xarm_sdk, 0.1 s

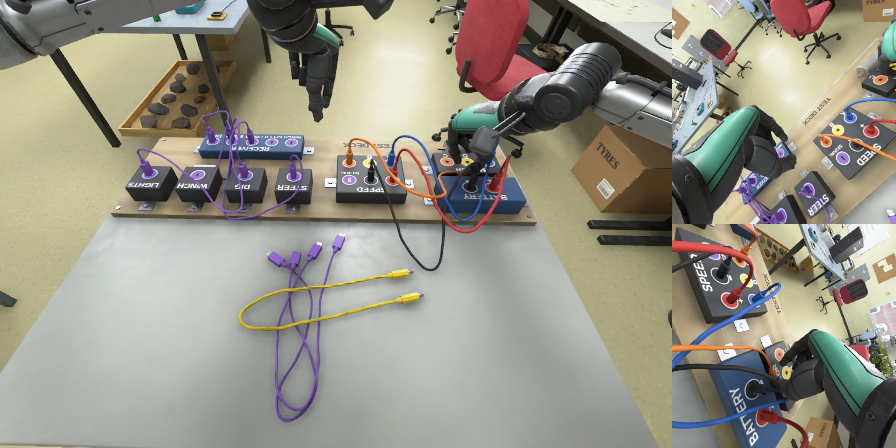R 588 -231 56, 13 -22 -97, 86 51 0, 9, tips 17 31 124, 15 65 126, 7 44 74, -10 41 66, -21 39 60. L 607 22 153, 1 2 -100, -96 27 0, 13, tips 15 -27 124, 15 -67 125, 6 -43 74, -10 -41 66, -21 -39 60. Base. Head 0 40. Camera 162 0 400, 64 0 -77, 0 -100 0
right.set_servo_cartesian([587.9, -230.6, 55.6, -179.9, 14.6, 120.8])
right.set_gripper_position(79)
right.move_thumb(17.3, 30.6, 124.2)
right.move_index(15.1, 64.9, 125.6)
right.move_middle(6.7, 44.0, 74.2)
right.move_ring(-9.6, 40.6, 66.1)
right.move_little(-21.4, 39.2, 59.6)
left.set_servo_cartesian([606.9, 22.5, 153.3, -179.9, 0.9, -105.9])
left.set_gripper_position(115)
left.move_thumb(15.4, -27.1, 124.3)
left.move_index(14.9, -66.8, 125.5)
left.move_middle(6.5, -43.4, 74.0)
left.move_ring(-9.7, -40.6, 66.4)
left.move_little(-21.2, -39.3, 59.7)
base.move(0.0, 0.0, 0.0)
head.move(0.0, 39.9)

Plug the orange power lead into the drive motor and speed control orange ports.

right.set_servo_cartesian([592.2, -230.7, 55.2, -180.0, 14.5, 120.7])
right.set_gripper_position(86)
right.move_thumb(18.8, 30.0, 125.0)
right.move_index(14.7, 64.3, 125.1)
right.move_middle(6.6, 44.0, 74.3)
right.move_ring(-9.6, 40.6, 66.2)
right.move_little(-21.2, 39.2, 59.7)
left.set_gripper_position(111)
left.move_thumb(15.4, -27.4, 124.3)
left.move_index(15.5, -67.0, 125.5)
left.move_middle(6.4, -44.1, 73.8)
left.move_little(-21.0, -39.3, 59.8)
base.move(-0.2, -0.1, 0.0)
head.move(0.2, 39.8)
